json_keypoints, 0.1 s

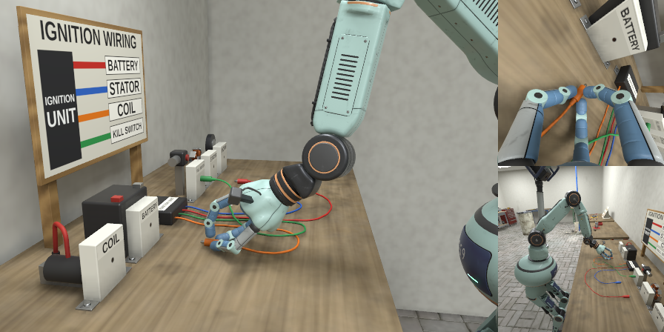R 537 133 17, 76 -8 -64, 23 -90 38, 13, tips 0 -16 144, 11 6 143, -12 8 145. Base. Camera 363 813 317, 16 -96 -23, -99 -17 0
{"arm": {"points": [445.3, 142.8, 94.2, 533.4, 148.0, 11.2, 540.8, 118.7, 23.6], "thumb": [0.0, -15.5, 144.4], "index": [11.2, 6.1, 143.4], "middle": [-12.4, 8.0, 144.7]}, "base": [0.0, 0.0, 0.000]}

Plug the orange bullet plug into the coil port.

{"arm": {"points": [445.1, 141.9, 96.2, 533.5, 145.2, 13.8, 540.0, 119.3, 24.9], "thumb": [0.0, -14.1, 144.4], "index": [10.8, 5.7, 143.3], "middle": [-10.2, 6.0, 143.7]}}
